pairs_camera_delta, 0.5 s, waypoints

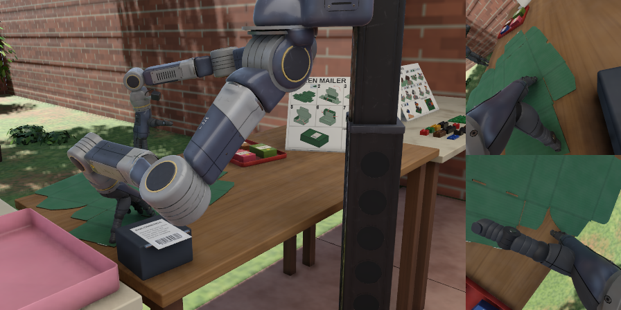R -247 -44 1561, 55 50 67, -47 85 -24, 96, tips 123 7 35, 26 140 101, 4 153 102, -17 142 101, -38 123 86. L -249 183 1083, -1 98 17, -38 16 -91, 96, tips 15 17 121, 25 -137 105, 5 -154 101, -17 -142 101, -34 -114 95. Base. Camera 1255, -3 -96 -28

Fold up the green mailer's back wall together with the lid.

R: position x=+0 y=-1 z=+0 rotation rx=+0.1 ry=+0.3 rz=+0.1 thumb thumb_x=+0 thumb_y=-3 thumb_z=-2 index index_x=+0 index_y=+2 index_z=-3 middle middle_x=+0 middle_y=+0 middle_z=+0 ring ring_x=+0 ring_y=+0 ring_z=+0 little little_x=+0 little_y=+1 little_z=-1 | L: position x=+2 y=+18 z=+3 rotation rx=-3.7 ry=-0.3 rz=+1.2 thumb thumb_x=+0 thumb_y=-5 thumb_z=+2 index index_x=+1 index_y=-4 index_z=-5 middle middle_x=-1 middle_y=+2 middle_z=+3 ring ring_x=+0 ring_y=-1 ring_z=-2 little little_x=-1 little_y=-3 little_z=-3 | base forward=+0 left=+0 turn_left=+0.0
